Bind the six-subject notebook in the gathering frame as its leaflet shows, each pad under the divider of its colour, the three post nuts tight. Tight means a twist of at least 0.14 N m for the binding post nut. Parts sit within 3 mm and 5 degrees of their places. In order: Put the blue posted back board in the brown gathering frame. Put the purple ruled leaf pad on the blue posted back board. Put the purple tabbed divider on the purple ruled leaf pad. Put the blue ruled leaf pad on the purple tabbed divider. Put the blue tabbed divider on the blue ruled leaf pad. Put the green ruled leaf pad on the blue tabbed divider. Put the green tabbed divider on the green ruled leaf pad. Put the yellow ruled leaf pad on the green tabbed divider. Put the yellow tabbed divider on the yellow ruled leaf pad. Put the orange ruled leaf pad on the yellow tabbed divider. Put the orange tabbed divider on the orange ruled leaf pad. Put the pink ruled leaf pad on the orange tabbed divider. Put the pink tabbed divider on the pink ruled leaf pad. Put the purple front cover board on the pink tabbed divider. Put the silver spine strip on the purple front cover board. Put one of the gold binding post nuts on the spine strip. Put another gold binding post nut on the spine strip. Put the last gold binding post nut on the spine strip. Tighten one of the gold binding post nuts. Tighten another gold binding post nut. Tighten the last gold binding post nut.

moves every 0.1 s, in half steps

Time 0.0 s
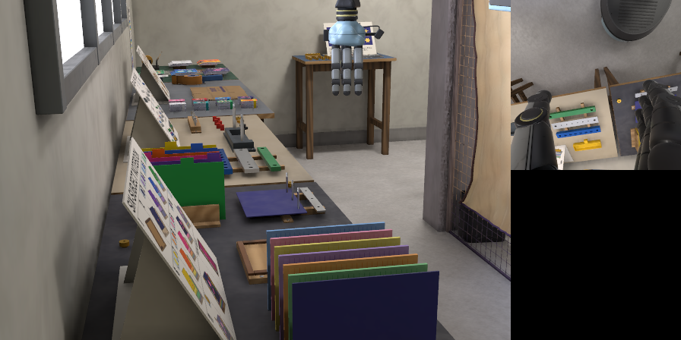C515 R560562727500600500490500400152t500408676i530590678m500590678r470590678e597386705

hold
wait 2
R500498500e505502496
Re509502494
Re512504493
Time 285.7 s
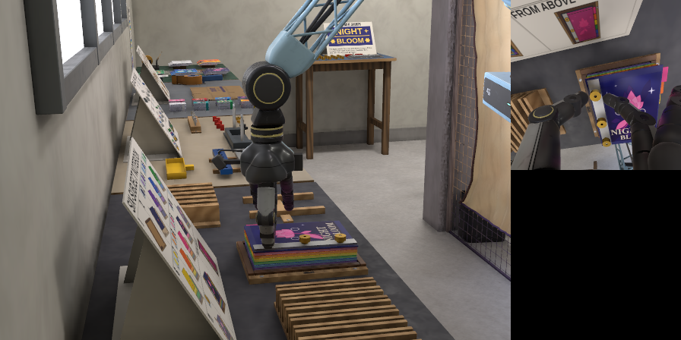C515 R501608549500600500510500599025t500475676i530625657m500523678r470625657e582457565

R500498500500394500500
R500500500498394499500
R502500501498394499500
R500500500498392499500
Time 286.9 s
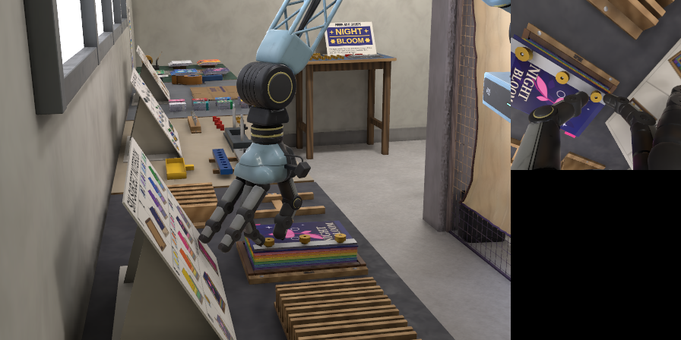C515 R501608549500600500429500430025t500475676i530625657m500523678r470625657e566454595

R500500500500394500500
R499500502498396499500
R499500502498396499500
R500500500500396500500
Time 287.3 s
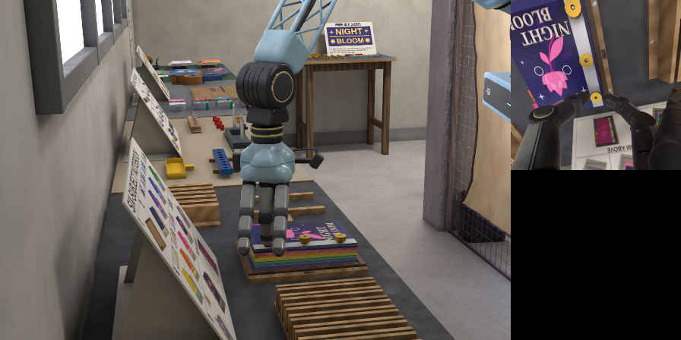C515 R501608549500600500497500400025t500475676i530625657m500523678r470625657e561457605

R500502500500394500500
R500500500500396500500
R499500502498398499500
R500500500497398501500
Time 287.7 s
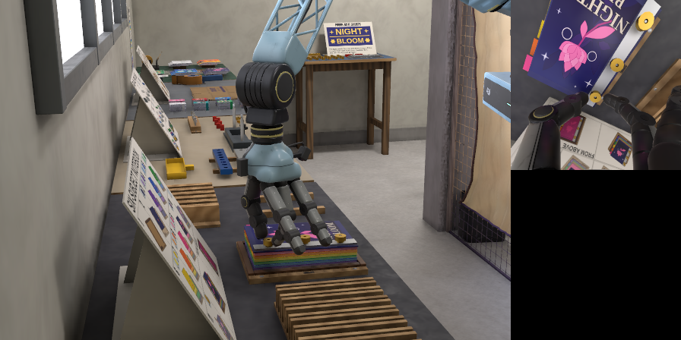C515 R501608549500600500566500425025t500475676i530625657m500523678r470625657e556461614

R500502500497400501500
R501504498499400502500
R500506500500402500500
R500506500500402500500e478534543
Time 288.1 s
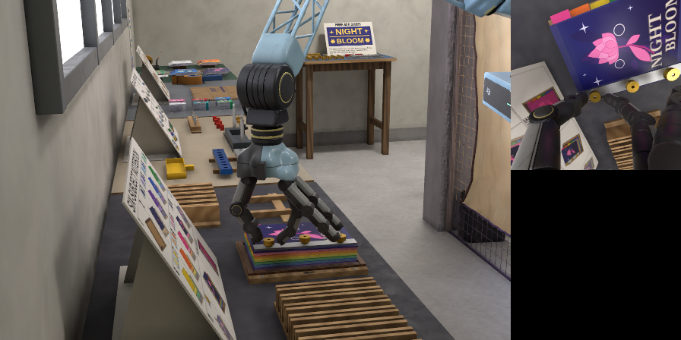C515 R501609549500600500598500479025t500475676i530625657m500523678r470625657e552466622

R502504501500428500500
R500500500499466502500
R501500498500492500500
R500500500500500500500
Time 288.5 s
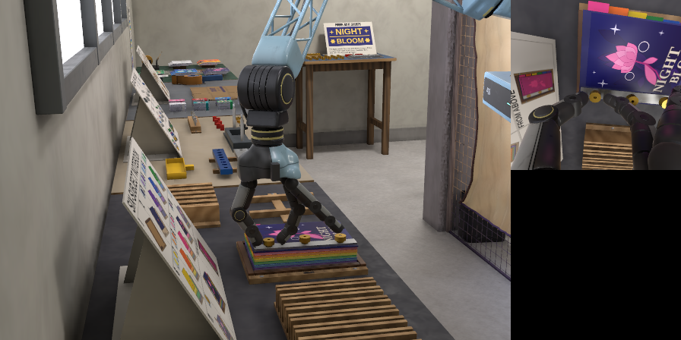C515 R501609549500600500598500521025t500475676i530625657m500523678r470625657e550470627

Rt500501500m500499500
Rt500505500m500495500
Rt500506500m500494500
Rt500506500m500494500
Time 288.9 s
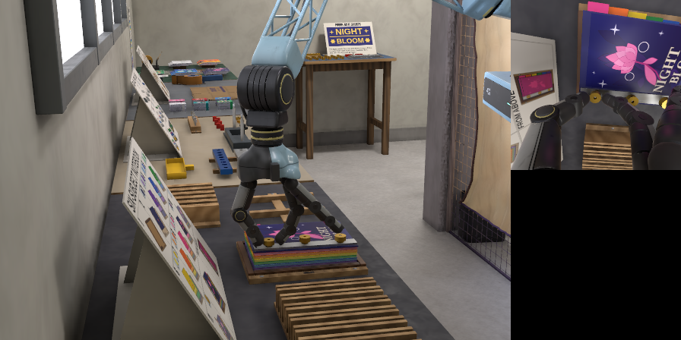C515 R501609549500600500598500521019t500477676i530625657m500520678r470625657e550470627

Rt500500499m500494500
Rt500506498m500492497
Rt500514494i500496503m500480491r500496503
Rt500523491i500492507m500470485r500493506
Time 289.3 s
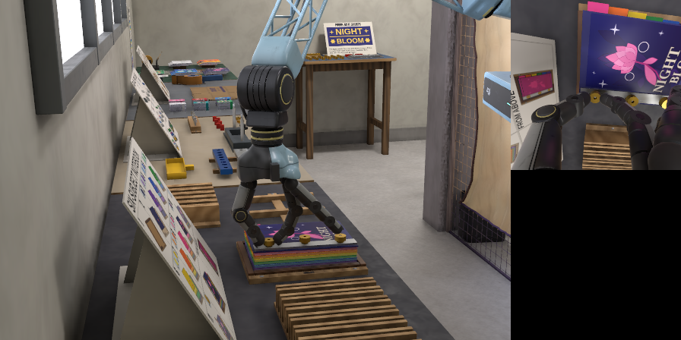C515 R501609549500600500598500520015t500478676i530624658m500517678r470624658e550470627

Rt500524490i500492506m500469484r500492506
R502498501i500492506m500468484r500492506
Ri500492506m500468483r500492506
Ri500492505r500492505
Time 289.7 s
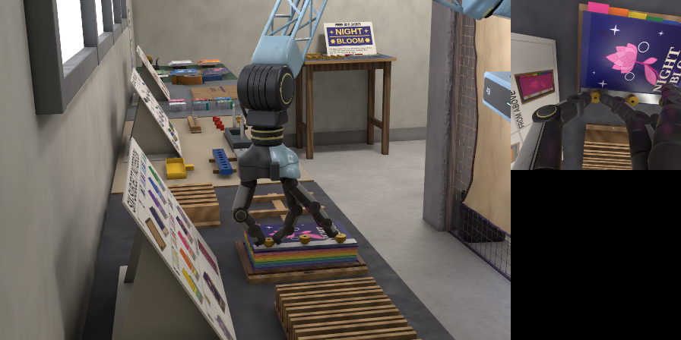C515 R501609549500600500598500520012t500481676i530613667m500516677r470613667e550469627

Ri500492505r500492505
Rt500516493i500492505m500477489r500492505
Rt500513494i500492505m500478489r500492505
Ri500492504m500477488r500492505
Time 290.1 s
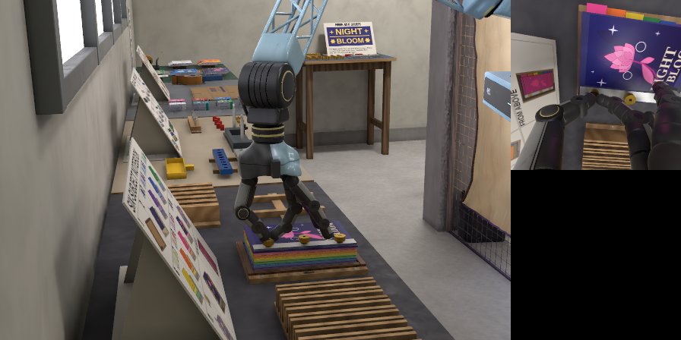C515 R502608549500600500598500520000t500488673i530603673m500509675r470603673e550469627

R500508500
R500506500500502500500t500514493i500496502m500476487r500496502
R500504500500510500500i500496502
R500504500500522500500
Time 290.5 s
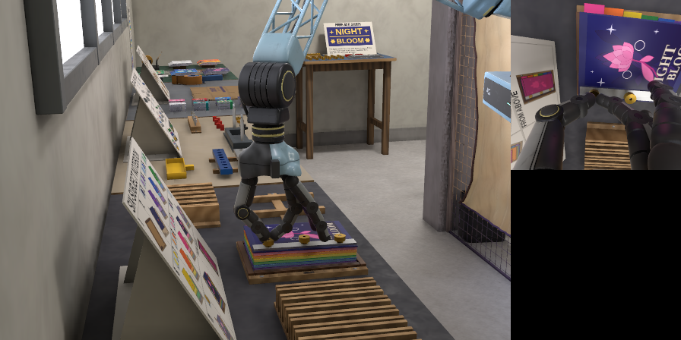C515 R502608549500600500598500518000t500488673i530597675m500509675r470598675e551468627

R500504500501540498500r500499500
R500506500501558498500e506494485
R500506500500576500500r500498501
R500508500500590500500
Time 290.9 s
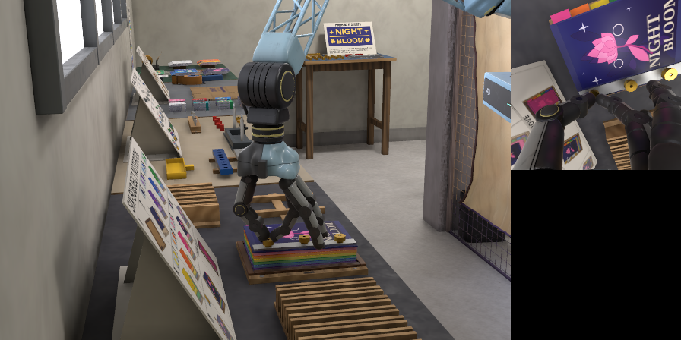C515 R502608549500600500598500480000t500487673i530595676m500510675r470596676e552466623

R500508500501598498500
R502508501501600498500
R501510503501602498500
R501510503501602498500
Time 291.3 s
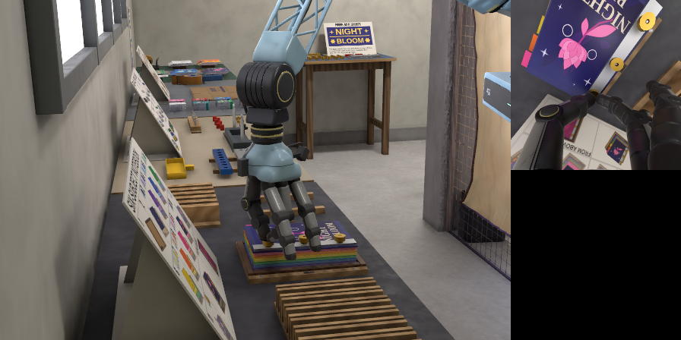C515 R501608548500600500555500416000t500487673i530595676m500510675r470595676e556461614

R502510504501604498500
R502510504501604498500
R504510505501606498500
R505510503501608498500
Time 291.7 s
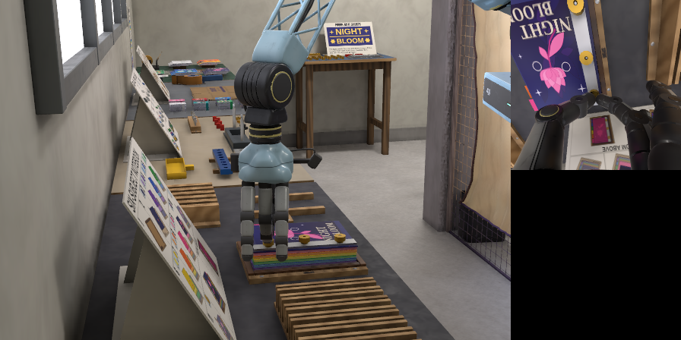C515 R500608548500600500484500401000t500487673i530595676m500510675r470595676e560458605

R505510503501610498500
R505510503501610498500
R507510504501610498500
R507510504501610498500
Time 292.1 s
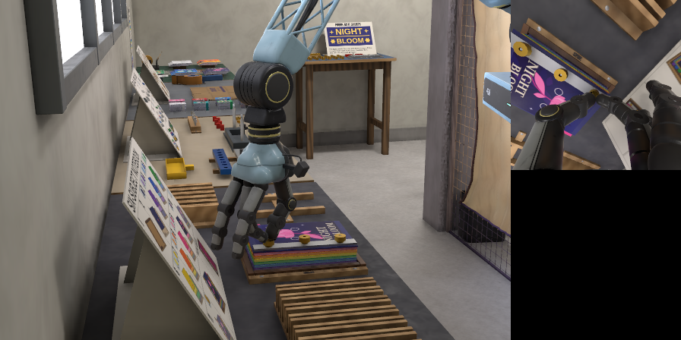C515 R500608549500600499419500441000t500487673i530595676m500510675r470595676e565455596

R508510503501610498500
R508510503501612498500
R506510502501614498500
R506510502501614498500
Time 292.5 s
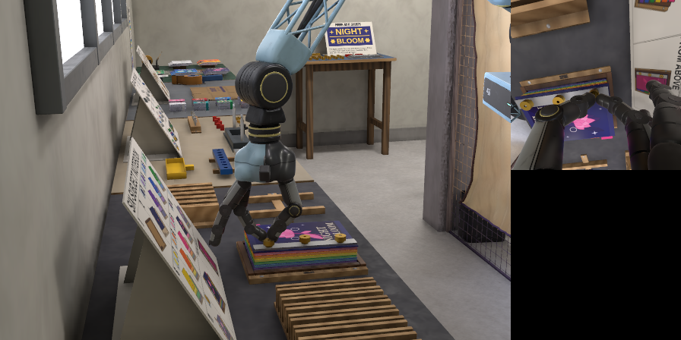C515 R500608549500600499401500517000t500487673i530595676m500510675r470595676e570454586

R507510500501614498500
R507510500503612499500
R507512500503610499500
R506512499501608498500
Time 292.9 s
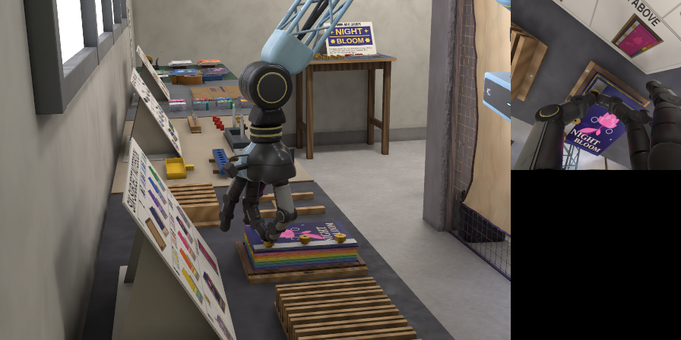C515 R501608550500600500443500582000t500487673i530595676m500510675r470595676e576455576

R506512499501608498500
R506512499501608498500
R504512498501608498500
R504512498501606498500
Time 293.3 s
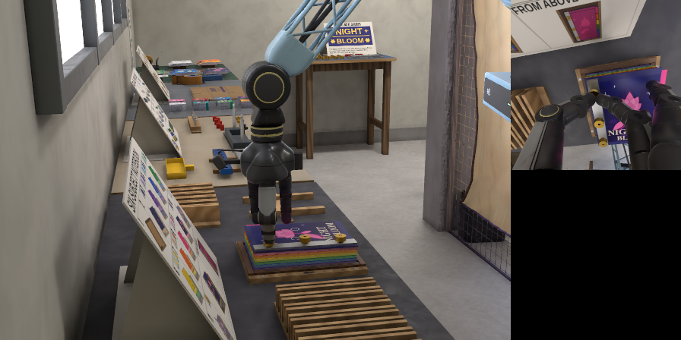C515 R501608550500600499506501600000t500487673i530595676m500510675r470595676e581457566

R504512498503604499500
R504512498503604499500
R501512498503604499500
R501512498500602500500
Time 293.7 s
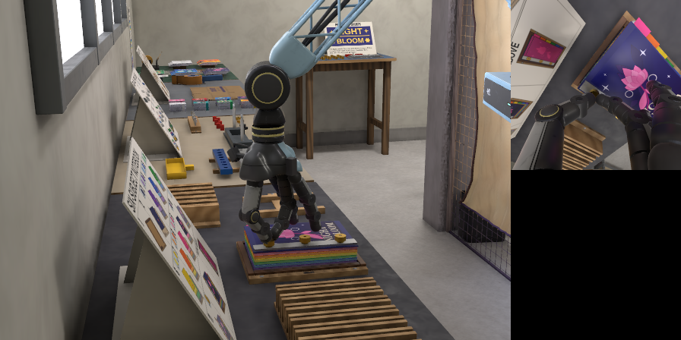C515 R502608549500600499578500563000t500487673i530595676m500510675r470595676e587461557

R501512498500598500500
R500512500501574498500
R500512500503546499500
R501512503503522499500
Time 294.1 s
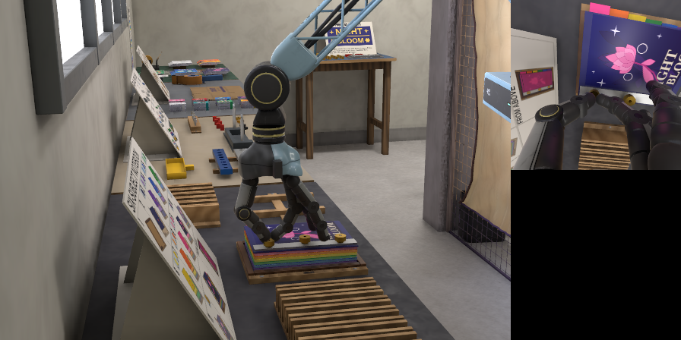C515 R502608549500600500598501522000t500487673i530595676m500510675r470595676e591464551

hold
hold
R499510504m500476488
R498506503t500508496i500507496m500484492r500507496
R498504503t500497500i500517491m500500499r500520488
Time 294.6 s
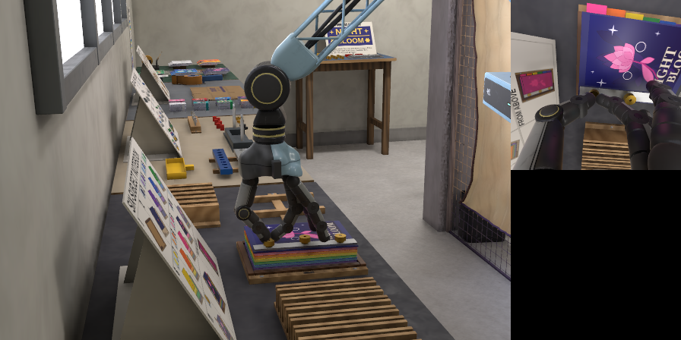C515 R502608549500600500598500521000t500487673i530596676m500510675r470596676e591465550

R498500503500494500500t500489503i500521487m500512503r500521487
R498500503500462500500t500487503i500519487m500514503r500519487
R499500502500426500500t500486503i500513490m500513503r500513490
R497502501500404500500t500489502i500509492m500506501
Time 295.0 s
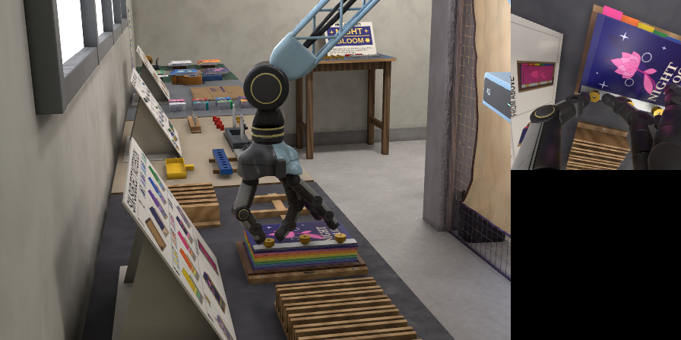C515 R502608549500600500589500545022t500477675i530619661m500522678r470620661e589463553

R498500499500398500500t500496501m500501501
R500500500498398499500t500501500r500502498
R500498500498398499500i500502499m500499500
R500500500500398500500
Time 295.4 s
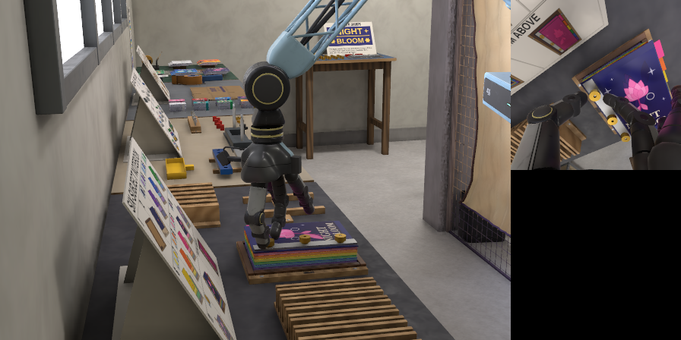C515 R501608549500600500536500593026t500473676i530625656m500523679r470624657e584459562

R500500500500396500500
R501500498498396499500
R499498502497394501500
R502500501497394501500
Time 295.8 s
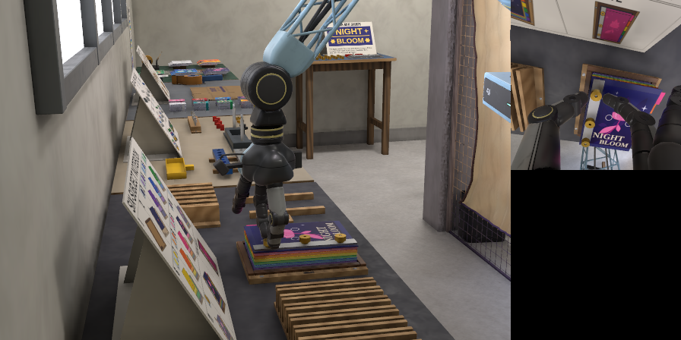C515 R501608549500600500462500593025t500474676i530625657m500523678r470625657e578456571

R502500501500394500500
R500500500500394500500
R500500500498392499500
R500500500498390499500
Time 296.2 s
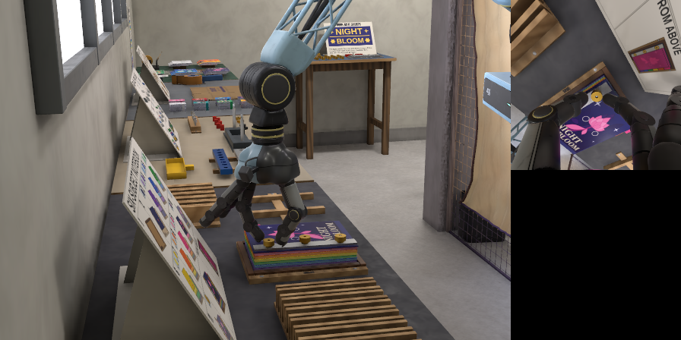C515 R501608549500600500408500540025t500474676i530625657m500523678r470625657e573454581

R500500500498390499500
R500500500500390500500
R501500503500390500500
R502500501498390499500
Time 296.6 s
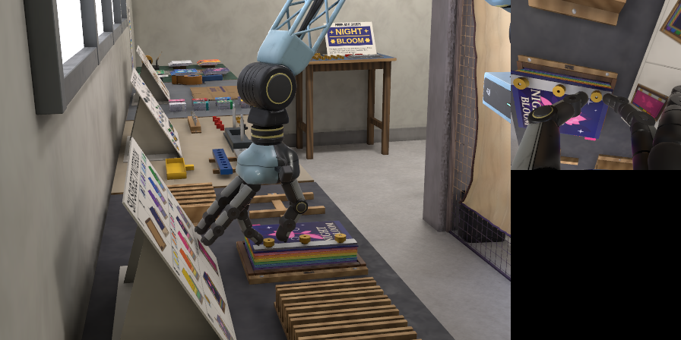C515 R501608549500600500407500462025t500474676i530625657m500523678r470625657e568454591

R500500500498392499500
R500500500498394499500
R500500500500394500500
R500500500499394502500
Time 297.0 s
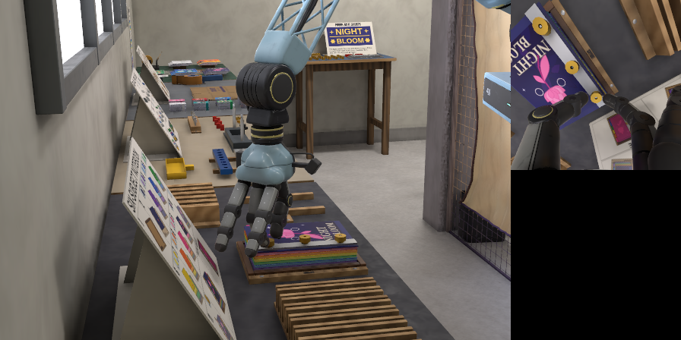C515 R501608549500600500461500408025t500474676i530625657m500523678r470625657e563456601

R500500500497394501500
R500502500498396499500
R499504502500398500500
R500504500500398500500
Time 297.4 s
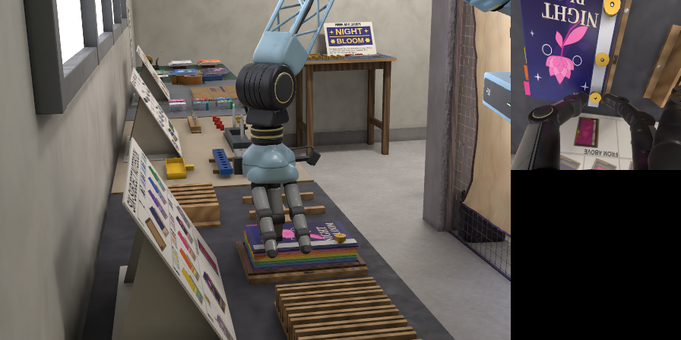C515 R501609549500600500534500406025t500474676i530625657m500523678r470625657e558460611

R500504500500398500500
R499504502500406500500
R500504500500440500500
R501502498498476499500
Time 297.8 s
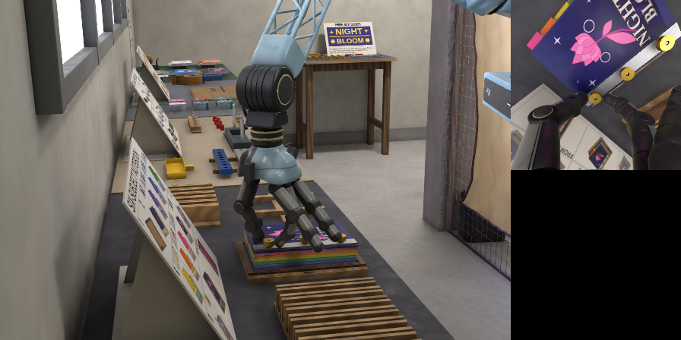C515 R501610549500600500583500444025t500474676i530625657m500523678r470625657e554464618

hold
hold
Rt500502500m500498500
Rt500505500m500495500
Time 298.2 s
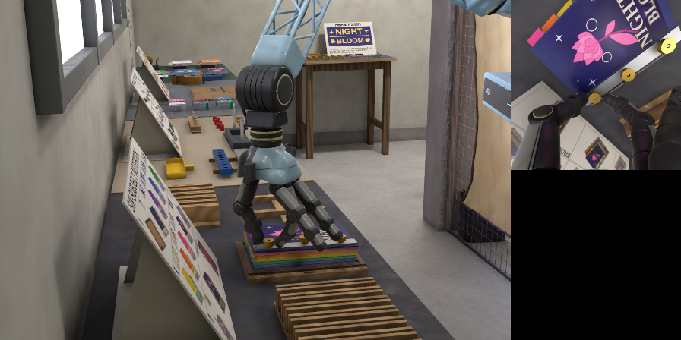C515 R501609549501600500584499445023t500475676i530625657m500522678r470625657e554464618

Rt500505500m500495500
Rt500505500m500495500
Rt500500499m500494500
Rt500508497i500498502m500488495r500497503
Rt500516494i500495505m500477489r500494505
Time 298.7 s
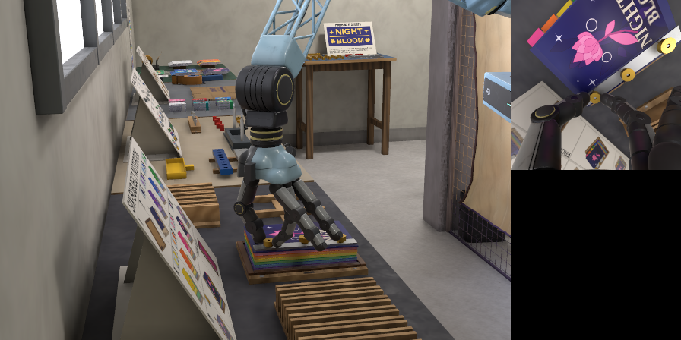C515 R501609549501600500584499445016t500478676i530625657m500517679r470624657e554464618

Rt500523490i500491508m500468483r500493506
Ri500491507m500470484r500492506
Rt500522490i500492506m500469484r500492506
R500498500i500492506r500492506
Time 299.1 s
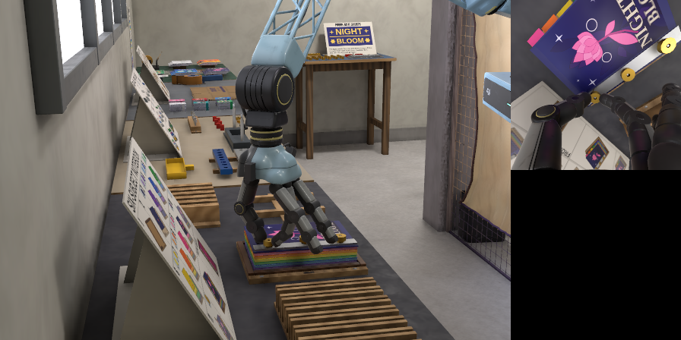C515 R501609549501600500584499445013t500480675i530615665m500516678r470616664e554464618

R501500498t500521492i500492505r500492505
R499508502t500511496i500492505m500479489r500492505
R499508502500500500500t500512495i500495503m500477488r500492505
Rt500513494i500494503m500476487r500492505
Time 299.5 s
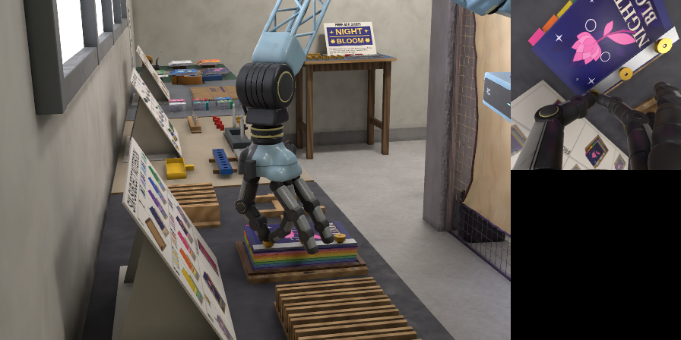C515 R501608549500600500584500445000t500487673i530606671m500509675r470606671e554464618

Rr500492504
R499506502500502500500i500495503r500494503
R499504502500504500500i500495502r500495502
R499504502500514500500
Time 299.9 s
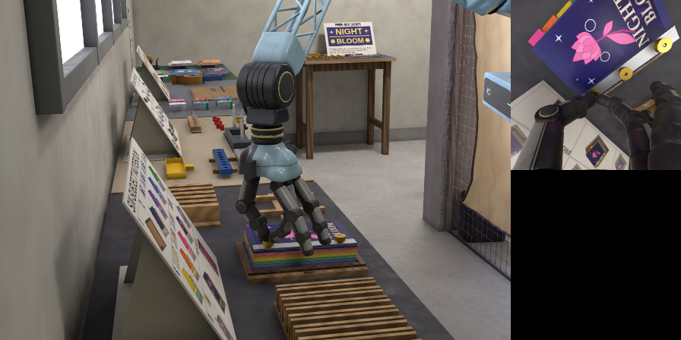C515 R501608549500600500583500444000t500487673i530600674m500509675r470598675e554463618

R499504502500528500500
R499504502500548500500i500497501r500498501
R499506502500566500500
R499508502500584500500
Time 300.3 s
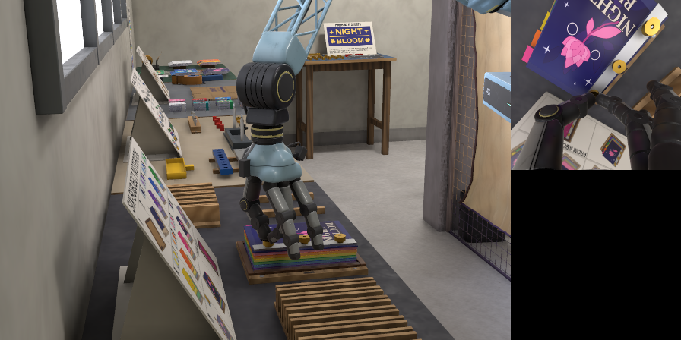C515 R501608548500600500567500426000t500487673i530596676m500510675r470595676e556461614

R499508502500598500500
R499508502501604498500
R501508503501606498500
R501508503501606498500
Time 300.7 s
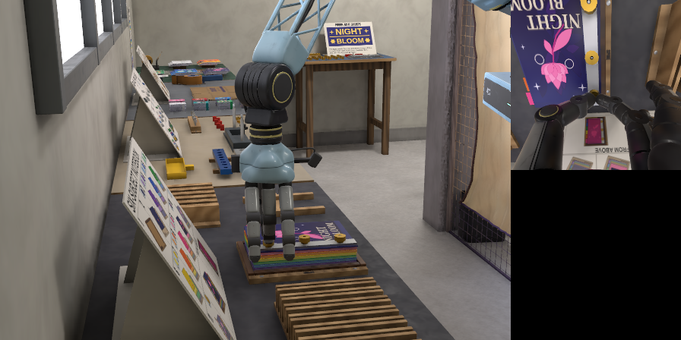C515 R501608548500600500506500400000t500487673i530595676m500510675r470594676e560458605

R501510503500606500500
R502510504500608500500
R502510504501610498500
R502510504501610498500
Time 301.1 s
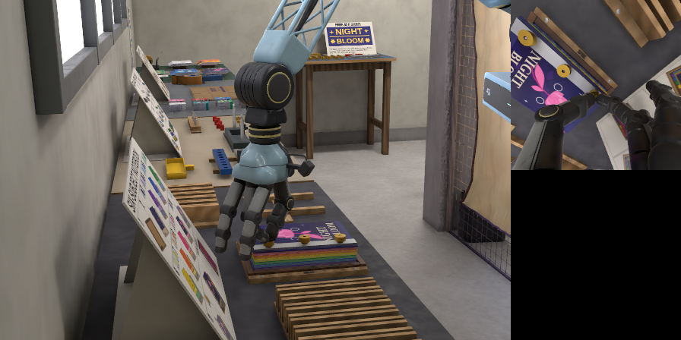C515 R500608548500600500435499424000t500487673i530595676m500510675r470594676e565456596

R505510503500610500500
R505510503500612500500
R506510502501614498500
R506510502501616498500
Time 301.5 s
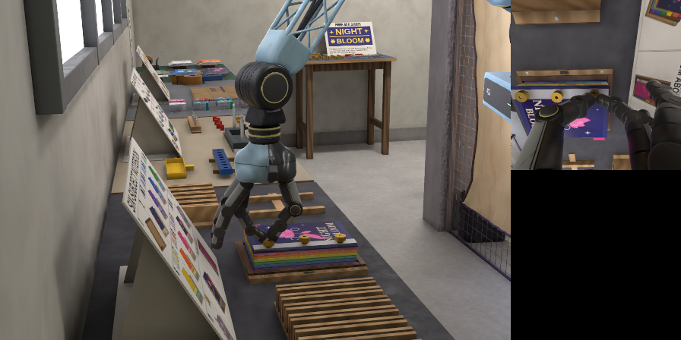C515 R500608549500600499400500502000t500487673i530595676m500510675r470594676e570455586

R506510502501614498500
R506510502501612498500
R506510499501610498500
R506510499503610499500
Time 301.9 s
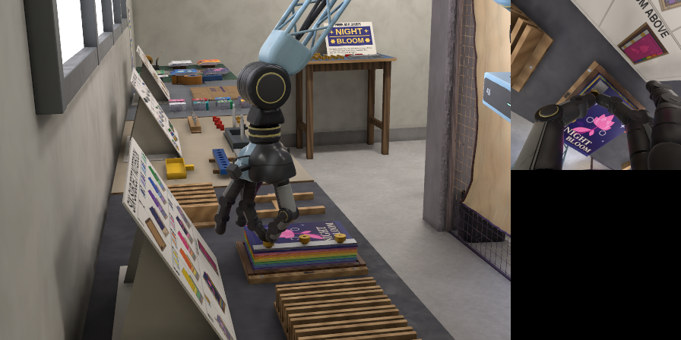C515 R500608550500600499432501573000t500487673i530595676m500510675r470594676e575455576

R506510499503610499500
R506510499500610500500
R504510498500610500500
R505510496501608498500
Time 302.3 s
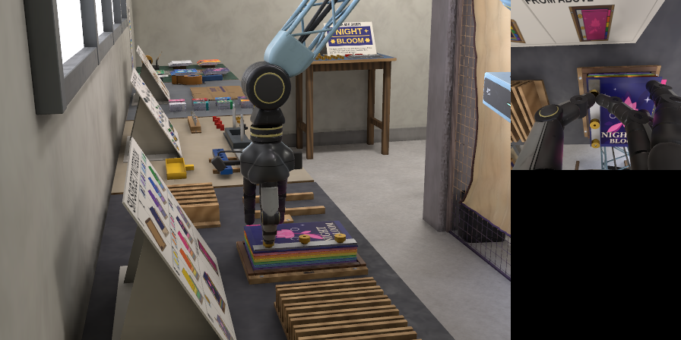C515 R501608550500600499502501600000t500487673i530595676m500510675r470594676e581457566

R503510495503606499500
R502510497502602501500
R502510497500586500500
R501510498500562500500
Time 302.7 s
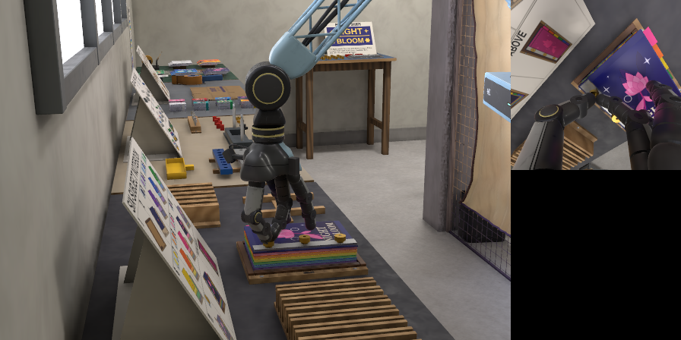C515 R502608549499600499566501575000t500487673i530595676m500510675r470594676e586461558

R501510498501534498500
hold
hold
R498508499
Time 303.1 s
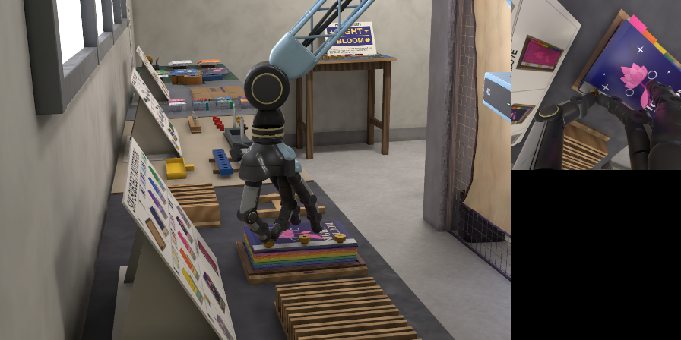C515 R502608549500600500576500565000t500487673i530595676m500510675r470594676e588462556

R498506499t500508496i500507497m500483491r500507497
R498502499t500497500i500520489m500498498r500519490
R498500496500494500500t500489503i500522487m500511502r500519489
R498500496500460500500t500487503i500522484m500514503r500516489
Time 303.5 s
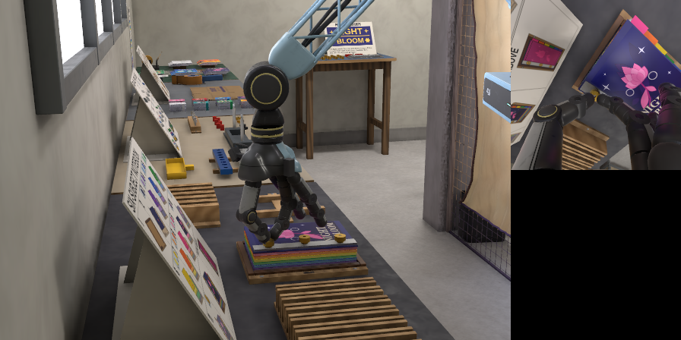C515 R501608549500600500574500568008t500483674i530614665m500514676r470612667e587462556

R498500499500422500500t500486504m500514503r500512491
R498500503499402502500t500493502m500506502r500511491
R499498502497398501500t500498500m500501500
R503500499500396500500t500501500
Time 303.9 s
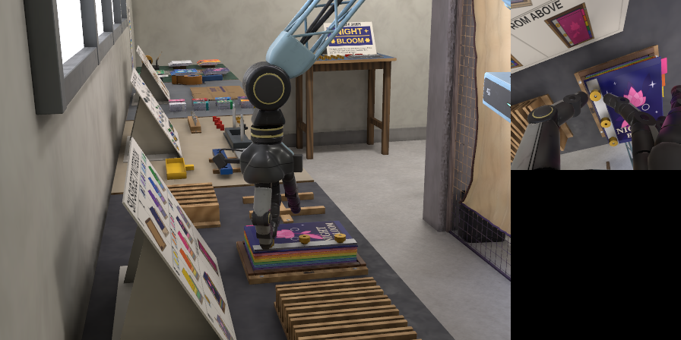C515 R501608549500600500513500599026t500474676i530624657m500523678r470622660e583458563

R500500500500396500500r500504497
R500500500500394500500
R499500502498394499500r500502498
R502500501498394499500
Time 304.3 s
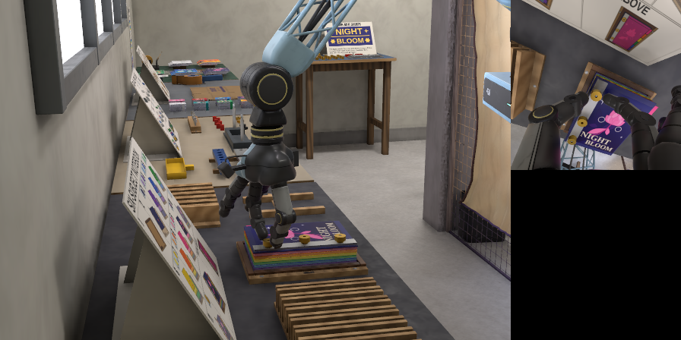C515 R501608549500600500449500586024t500475676i530624657m500523678r470625657e578456572

R500498500498392499500
R500498500500390500500
R499500502500388500500
R502502501498388499500
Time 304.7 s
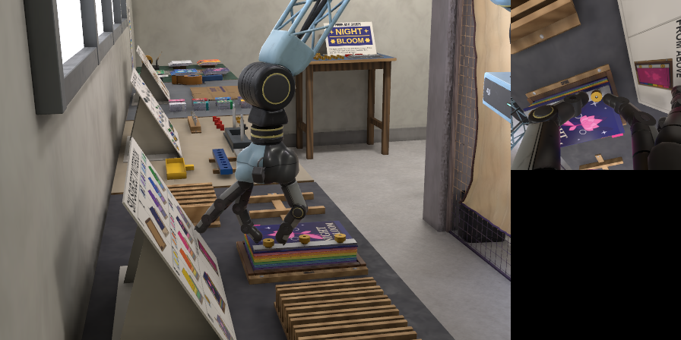C515 R501608549500600500401500514024t500475676i530624657m500523678r470624657e572454582

R502500501498388499500
R502500501500390500500
R500500500500390500500
R500500500498392499500
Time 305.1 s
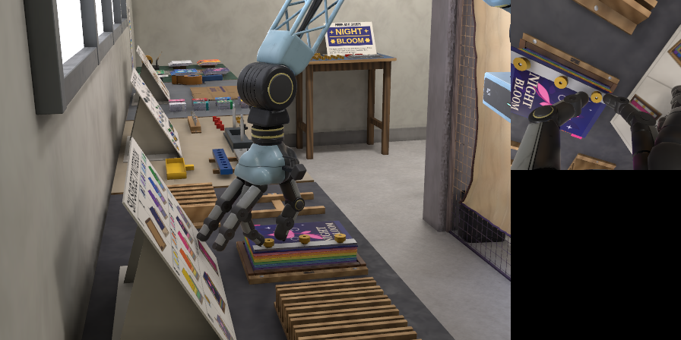C515 R501608549500600500421500439024t500475676i530624657m500523678r470624657e567455592

R499500502498394499500
R499500502498394499500
R500500500500394500500
R500500500499394502500
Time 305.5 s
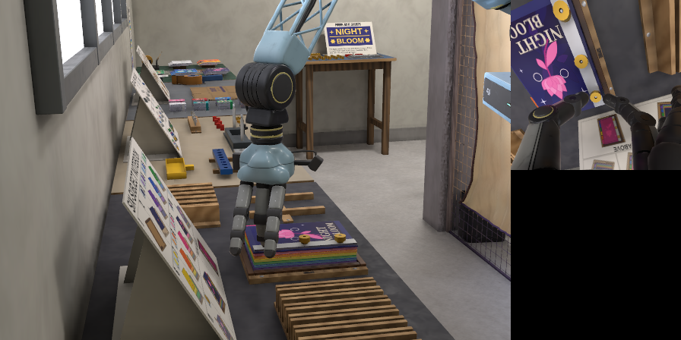C515 R501608549500600500486500401024t500475676i530624657m500523678r470624657e562457603

R502502501499394502500
R500500500500396500500
R500500500500398500500
R500502500498398499500
